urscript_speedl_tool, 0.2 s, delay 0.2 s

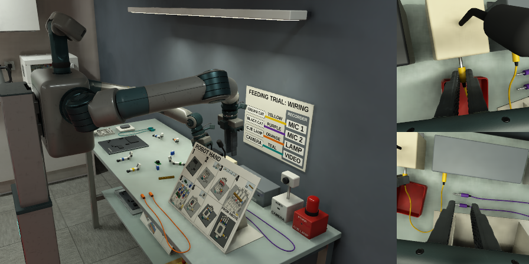R 155 614 1433, 8 100 5, 53 0 -85, 30. L 71 780 1608, 34 92 -18, 50 -34 -80, 13. Base. Camera 1638, 0 34 94, 100 -1 0

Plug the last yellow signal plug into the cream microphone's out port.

speedl(in_tool([-0.002, 0.000, -0.001, 0.00, 0.00, 0.00]), a=5) # right
rq_move(196) # right
speedl(in_tool([0.035, -0.001, 0.006, 0.00, 0.02, -0.01]), a=5) # left
rq_move(255) # left
set_base([0.000, 0.000, 0.00])
